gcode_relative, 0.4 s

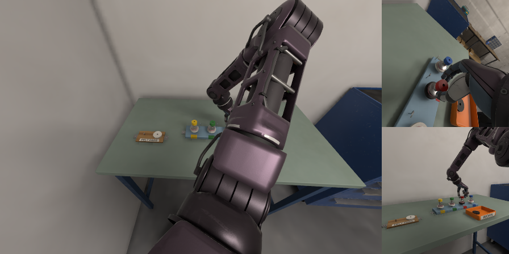R 129 -558 936, 0 0 -100, -96 -28 0, 30, tips 12 18 104, 19 61 105, 5 61 105, -8 34 55, -18 33 50. Base. Head -61 46. Camera 88 -74 1370, 34 -61 -72, -88 -48 0

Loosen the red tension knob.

G91 G1 X1.5 Y-0.3 Z-0.5 A0.3 B0.2 C-45.7 S30.2
